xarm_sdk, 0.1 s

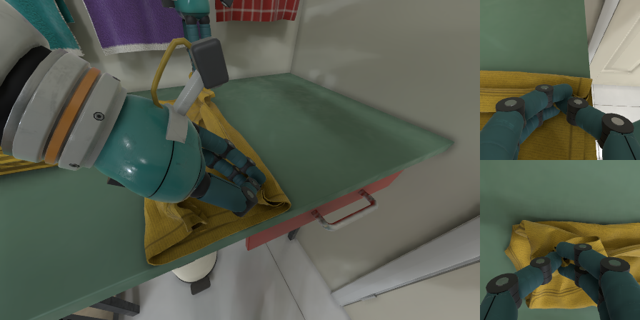R 592 -38 951, 8 1 -100, -97 -24 -8, 0, tips 0 -6 146, 12 4 147, -12 5 146. L 314 -68 888, 11 -71 -70, -99 -14 -1, 0, tips 0 3 144, 12 4 142, -12 -7 146. Base. Head -15 42. Camera 189 -22 1044, 72 -19 -67, -26 -97 0
right.set_servo_cartesian([592.3, -38.4, 950.8, -175.6, -0.6, -76.4])
right.set_gripper_position(0)
right.move_thumb(0.0, -6.2, 145.6)
right.move_index(11.5, 4.4, 146.5)
right.move_middle(-11.5, 4.6, 146.3)
left.set_servo_cartesian([313.6, -68.1, 888.4, -179.4, -45.9, -82.3])
left.set_gripper_position(0)
left.move_thumb(0.0, 3.4, 143.5)
left.move_index(11.5, 4.0, 142.5)
left.move_middle(-11.5, -6.8, 146.1)
base.move(0.0, 0.0, 0.0)
head.move(-15.0, 42.0)

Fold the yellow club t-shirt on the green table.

right.set_servo_cartesian([589.6, -21.6, 940.9, -175.2, -0.8, -72.7])
right.move_thumb(0.0, 16.3, 132.5)
right.move_index(11.5, -13.0, 137.3)
right.move_middle(-11.5, -12.2, 137.3)
left.set_servo_cartesian([313.6, -68.1, 888.5, -179.4, -45.9, -82.3])
left.move_thumb(0.0, -13.9, 132.5)
left.move_index(11.5, 11.7, 137.9)
left.move_middle(-11.5, 8.7, 138.9)
base.move(-0.1, 0.1, 0.0)
